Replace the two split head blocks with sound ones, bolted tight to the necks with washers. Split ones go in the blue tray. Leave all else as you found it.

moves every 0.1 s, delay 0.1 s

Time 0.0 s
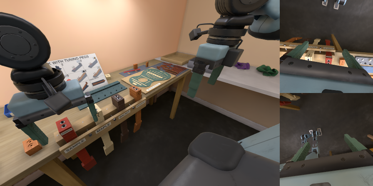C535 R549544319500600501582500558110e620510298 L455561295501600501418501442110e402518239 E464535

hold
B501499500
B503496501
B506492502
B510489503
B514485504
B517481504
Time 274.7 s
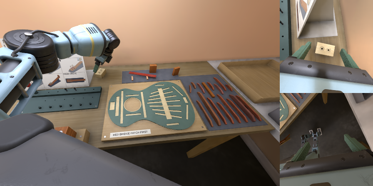C548 R602540242500600501594500465110e624506171 L434596395444582512521500598094e424536324 E520548

hold
hold
L499505500
L498512501
L499520501
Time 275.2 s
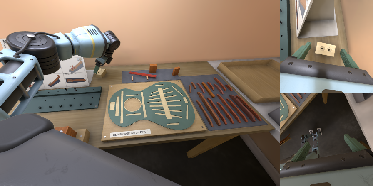C548 R602540242500600501594500465110e624506171 L434598395444582512521501598094e424537324 E520548

L500525501501501500500
L500522500
L500516500500500500500
L500507500
hold
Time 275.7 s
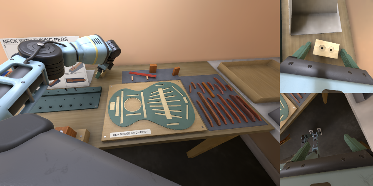C548 R602540242500600501594500465110e624506171 L433608395444582512522500598094e425543324 E520548

L500500500
hold
L500500500500500500460
L500500500500500500460
L500500500500500500460
L500500500500500500460
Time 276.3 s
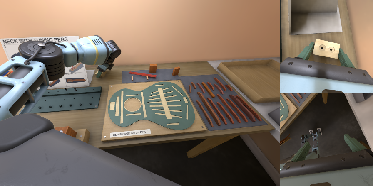C548 R602540242500600501594500465110e624506171 L433609395444582512522500598070e425544324 E520548

L500500500500500500490
L500500500500500500490
L500500500500500500490
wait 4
L500497500
L500494500
L500489500
L501483499
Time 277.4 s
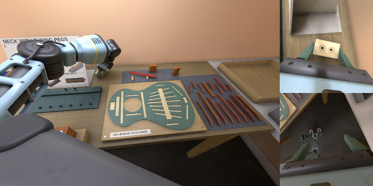C548 R602540242500600501594500465110e624506171 L433607395444582512522500598070e425543324 E520548

L506471491
L512461482500501499500
L517457475500502499500e484472495
L519458471499502499500e487472494
L522462468
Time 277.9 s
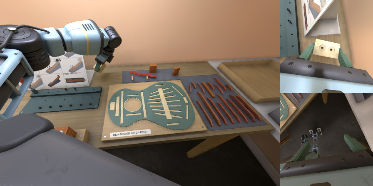C548 R602540242500600501594500465110e624505171 L439589387445583514524499597070e419533322 E520548

L525466465499501499500
L527474461499502499500e497477494
L529482457499502499500e501473493
L531491455499501499500e505476494
L532497454499501499500e508479495
